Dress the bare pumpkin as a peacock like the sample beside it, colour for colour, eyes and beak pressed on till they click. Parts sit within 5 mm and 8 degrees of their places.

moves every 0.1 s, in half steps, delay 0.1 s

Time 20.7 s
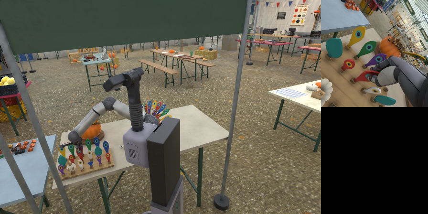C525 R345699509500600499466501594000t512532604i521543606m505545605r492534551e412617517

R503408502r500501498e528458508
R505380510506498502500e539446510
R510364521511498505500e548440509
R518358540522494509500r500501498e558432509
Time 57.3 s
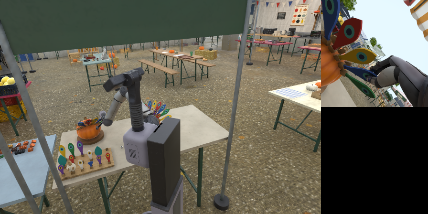C525 R370677585477568569457429556005t512528604i521546605m504545605r492536547e436604540

R505494496t500486500i500516500m501517500r500499504
R509492496t500489500m501515500r500499505
R516486494t500494500i499508500r500499505
R524478492m500503500r500499504
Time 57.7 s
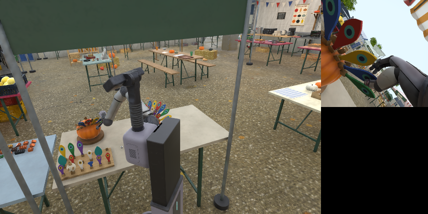C525 R371676585477568569457429555032t513516604i521561605m505561605r492534552e437603540

R543464485
R559452478
R566454459495504497500r500500501
R562466435488506493500
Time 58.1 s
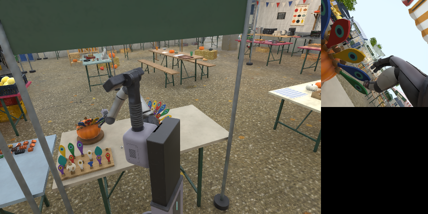C525 R377671583477568569457429555035t513516604i520563606m505563605r492534555e443598539

R551488404478510486500
R538510377470514481500
R527530361465516478500
R518542353461518475500
